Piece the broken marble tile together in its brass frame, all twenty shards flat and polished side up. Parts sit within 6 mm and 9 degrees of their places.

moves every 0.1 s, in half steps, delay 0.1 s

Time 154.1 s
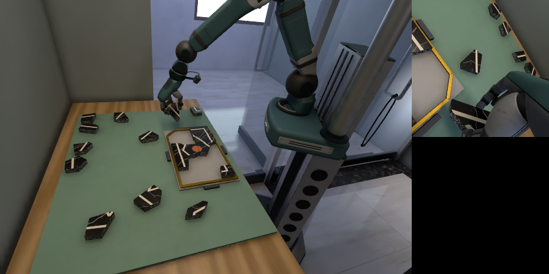C534 R477605448526592530416537459023t516520624i515572625m506544563e555490448

R538500452511438478500
R540500454511436478500
R539500456509436478500
R539500458508436477500
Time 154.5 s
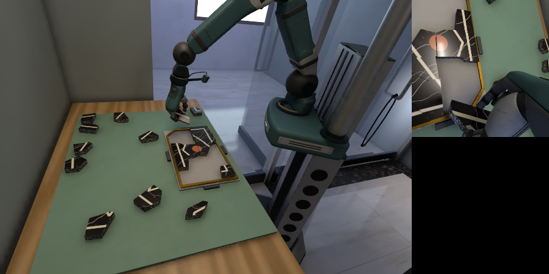C534 R485605439520584550451553431023t514520624i515572625m506545563e554490443

R540500460506436477500t502510499
R542502463506436477500
R541502465504436476500
R541502465502438476500
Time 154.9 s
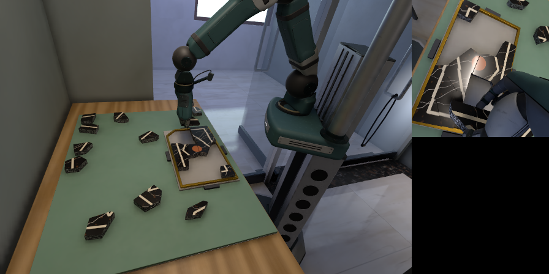C534 R493605430507579561498561421023t515520624i515572625m506545563e554491438

R541502467502438476500
R542502469500436475500
R542502471498436475500
R541504473496438472500
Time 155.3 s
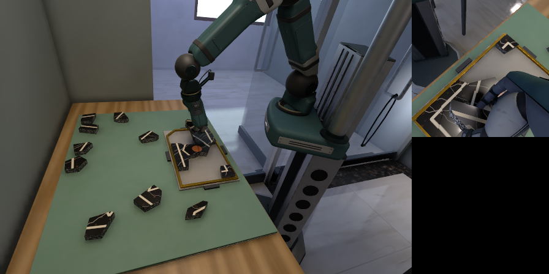C534 R502605422491579561545558432023t515521624i515572625m506545563e554492433

R541506473496438472500
R539506472494438472500
R539506474493440470500
R539510476493442470500
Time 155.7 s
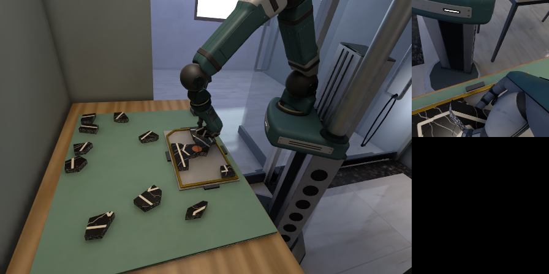C534 R511607415480585550585540465023t515520624i515572625m506545563e554494426

R536514478491444469500
R531518481492452471500
R524520485493464478500
R512514493497480487500
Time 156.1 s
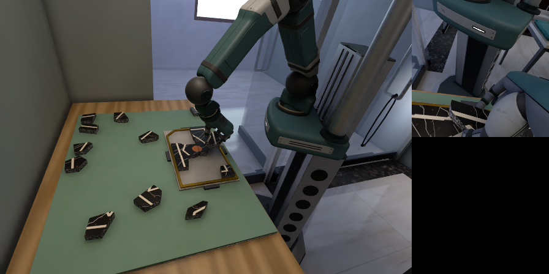C534 R518610410482591538598521496023t515520624i515572625m506545563e553496422

R504504499
hold
hold
hold
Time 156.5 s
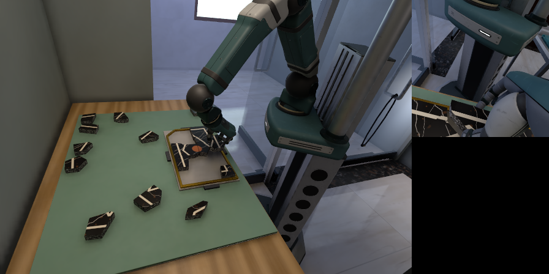C534 R520612409484592535599515504023t515520624i515572625m506545563e552498420

R500504502500502502500
R501508502
R502512500
R500512500
R500512500
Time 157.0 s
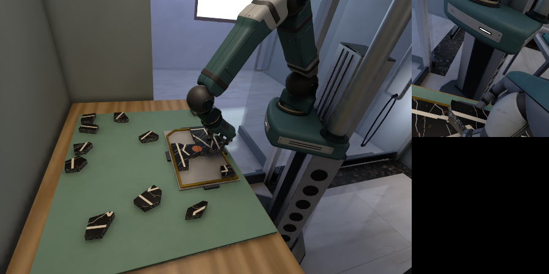C534 R520614409484592535599516503023t515520624i515572625m506545563e552498419

R502514500
R502514500
R500512502
R500508502
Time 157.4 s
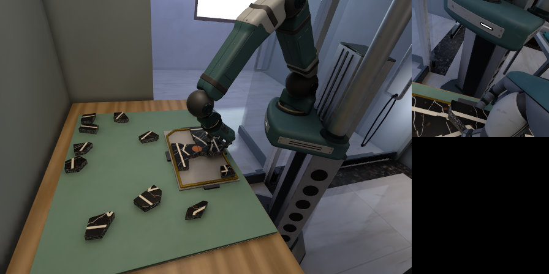C534 R520617409484592536599516503023t515520624i515572625m506545563e550499418

R501504504
hold
R501500504t501508499i501492499
Rt500503500i500497500
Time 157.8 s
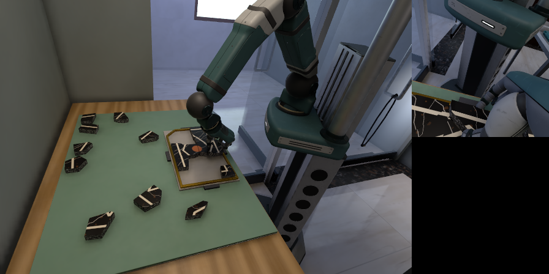C534 R520618409484592535599516503023t515520624i515572625m506545563e550500418

Rt500499500i500501500
R500500500t500497500i500503500
Rt500495500i500504500
Rm500500501
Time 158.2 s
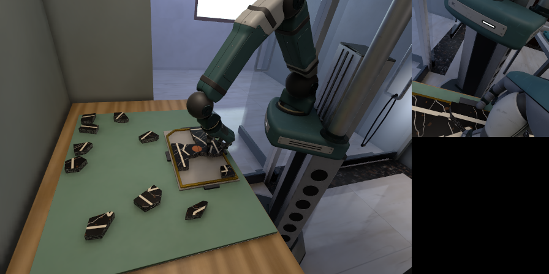C534 R520618410484592535599516503025t515519624i515574625m506545563e550500419

Rm500499505
Rt500499500i500501500m500498507
Ri500501500m500498508
Rm500500506
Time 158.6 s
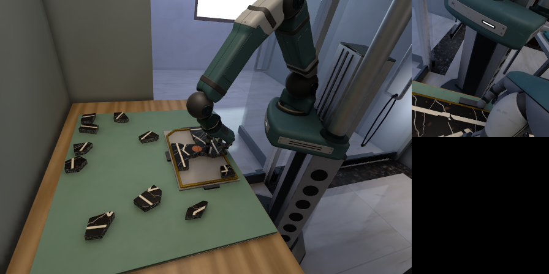C534 R520618410484592535599516503031t515515625i515577626m506544567e550500419

Rm500500504
hold
hold
R494478499499504504500m500500501
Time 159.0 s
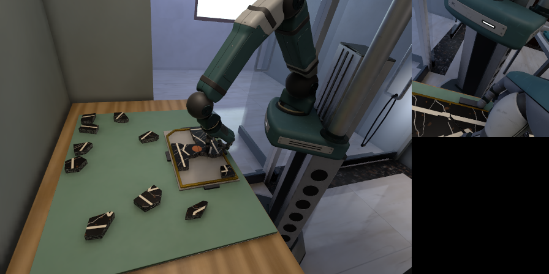C534 R520618410484592535599516503030t515515624i515578626m506543573e550500419

R482460496502510509500t500495500i500506500
R459462492504526517500t500492500i500508500
R435474487508542529500
R420484483507552532500
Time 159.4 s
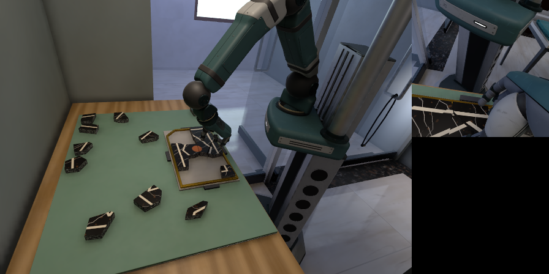C534 R512611408479589541595529486040t515509625i515585626m506543574e551498421

R418490482506556534500
R415494484504558534500i500501500
R415494484503556532500
R413496483501558529500
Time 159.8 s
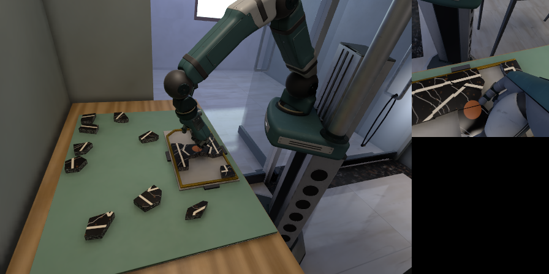C534 R493609405479582554571550451043t515507624i515586626m506543574e546501422

R413496485499558529500
R414498488497558530500
R414498490495558530500
R412498489494560527500
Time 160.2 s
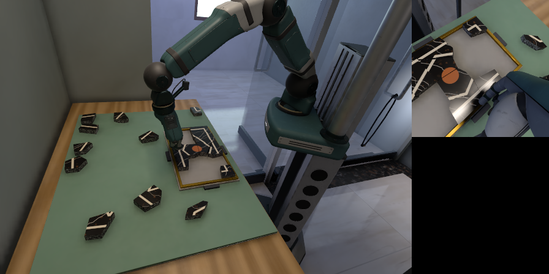C534 R477608403487579560537560429043t515507624i515586626m506543574e541505423

R412500491492560525500
R412502491490558524500
R411502495488560526500
R411502495486560525500
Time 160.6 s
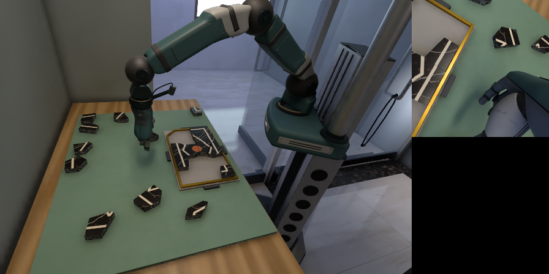C534 R459608401500581558492558419043t515507624i515586626m506543574e534512424

R410502497484558523500
R410502497482558523500
R410504499478558524500
R411504501476558523500
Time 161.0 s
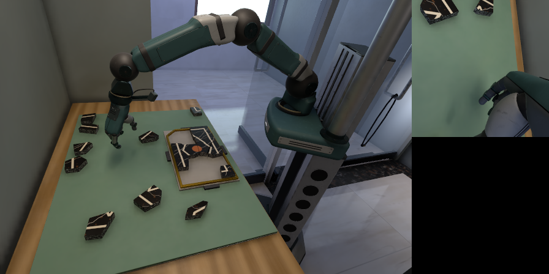C534 R438609400510590543443541429043t515507624i515586626m506543574e526523426

R411506501475556521500
R411510501473554520500
R413512502470554522500
R412514506468554521500
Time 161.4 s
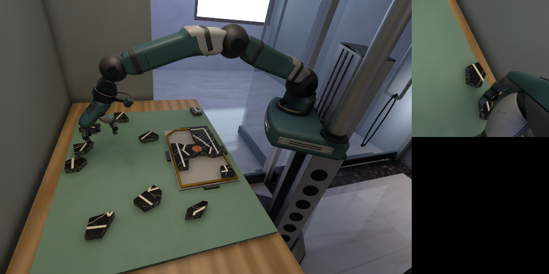C534 R421610399511597523416521450043t515507624i515586626m506543574e521531427

R418520507469550519500
R433530505473538516500
R454534503481526512500
R477524501490514508500
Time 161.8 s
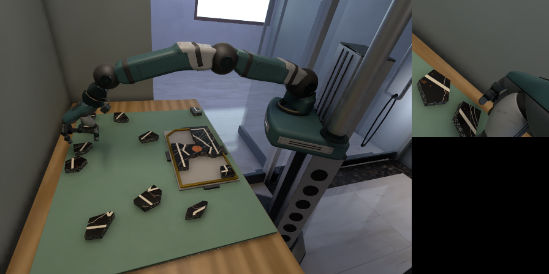C534 R405615399503600500403503477043t515507624i515586626m506543574e516545429

R492510500
hold
hold
R500508500
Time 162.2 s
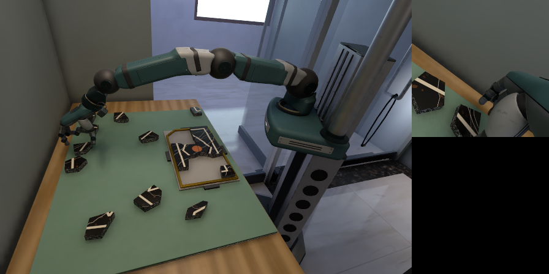C534 R403617399501600497402500481043t515507624i515586626m506543574e515549430

R500516500t500504500i500496500
R500518500
R500516500t500504500i500496500
Rt500504500i500495500
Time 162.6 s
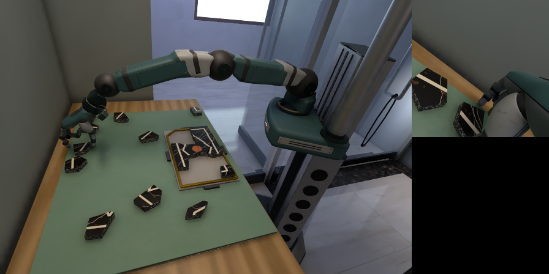C534 R403620399501600497402500481038t515510624i515583626m506543574e515550430

R500504500i500495500
Rt500503500i500495500
Rt500503500i500495500
Rt500504500i500495500
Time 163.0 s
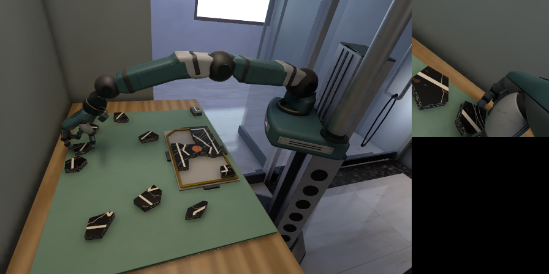C534 R403621399501600497402500481032t515513624i515578626m506543574e515551430

Rt500504500i500495500
Rt500502500
Rt501506499i501493499m500500498
Rt501511499i501490498m500500497
Rm500500497
Rt501512499i501489498m500500497
Rm500500497
Rm500500497
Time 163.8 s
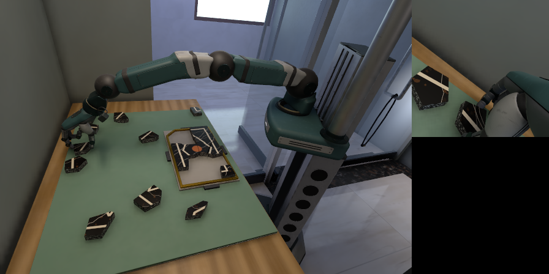C534 R403621399501600497402500481029t515515624i515574625m506543571e515551430

R500500502494508499500m500500497
R500500502488516499500
R501500504484522498500m500500497
R501500504482524498500
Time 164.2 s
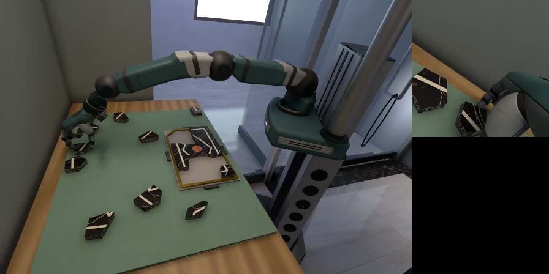C534 R403621399501600493401500487029t515515625i515574625m506544567e515550430

R501500504482526500500m500500497
R501500504479526501500
R503500505479526501500
R503500505479526501500m500501499
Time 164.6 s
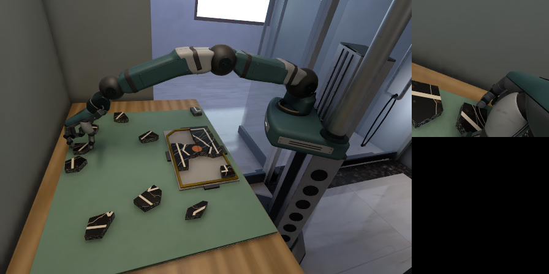C534 R403621399498597477400500508028t515516625i515574625m506544564e516544431

R501500504479524503500
R501502504478524505500
R503500505478524507500
R505500505478522507500
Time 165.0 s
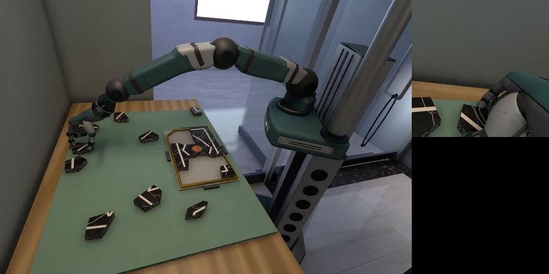C534 R403621400490592463404500526028t515516625i515574625m506544563e517539432

R503502505480518507500
R501498502484516506500
R501476502491508504500
R504452501500500500500
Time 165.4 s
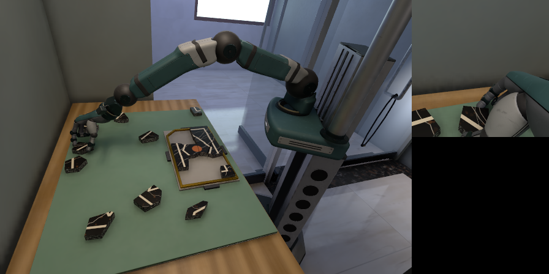C534 R403621400481586453407500538028t515516625i515574625m506544563e518536432

R516444502514488493500
R528448503528474488500
R536462503537462484500
R542474504540456481500
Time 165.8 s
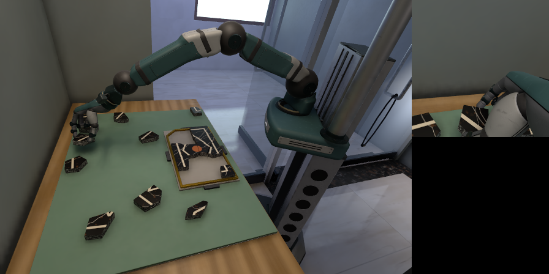C534 R407611401487591460405500530028t515516625i515574625m506544563e521529433

R545484502540452479500
R547488503538450478500
R547490503536448478500
R547492501532446477500
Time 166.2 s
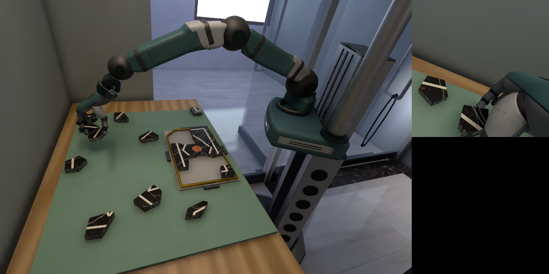C534 R417607403511599488401510497028t515516625i515574625m506544563e522526432

R547494501530446478500
R549496503528444478500
R549496503524444477500
R549498503522444476500
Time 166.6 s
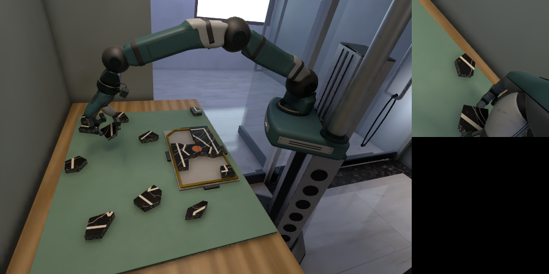C534 R429606405526594521415533459028t515516625i515574625m506544563e522527430

R550500504520442476500
R552500504518440476500
R550500504514442475500
R552500506512442474500
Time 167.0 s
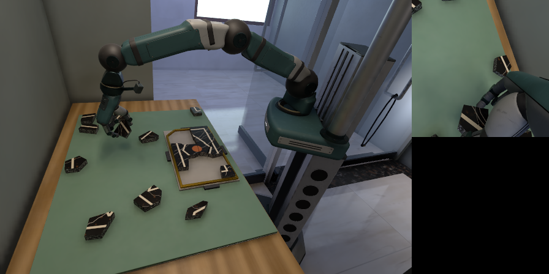C534 R439605406527586543442550436028t515516625i515574625m506544563e523528428

R553502509511440472500
R553502509507440471500
R554502507505442472500
R553502509501442471500
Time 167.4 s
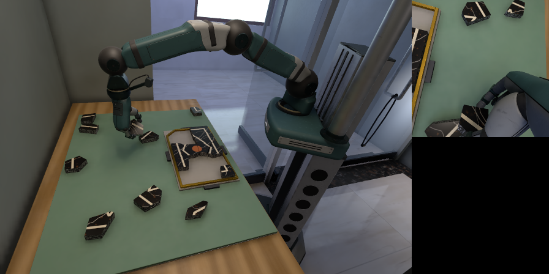C534 R450605409520577560485563424028t515516625i515574625m506544563e523528426

R553502511499442469500
R553502511497442468500
R555502511493444468500
R554500513491444467500
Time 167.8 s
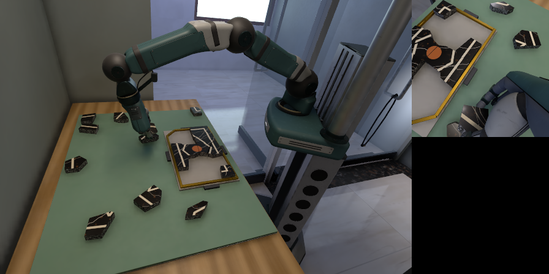C534 R461605411508575566532561427028t515516625i515574625m506544563e525526424

R552502514489446467500
R552502514488448464500
R554504515484448463500
R552504514482450463500
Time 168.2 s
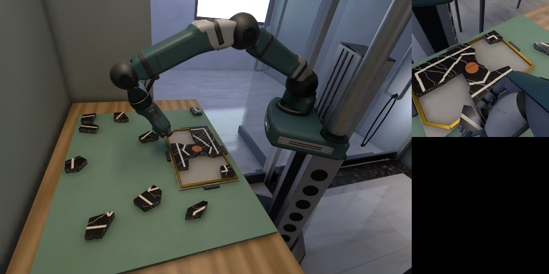C534 R473606414501580560576539448028t515516625i515574625m506544563e527522423

R552504516479452460500
R550506516477454460500
R547508517475456459500
R548512515472460461500
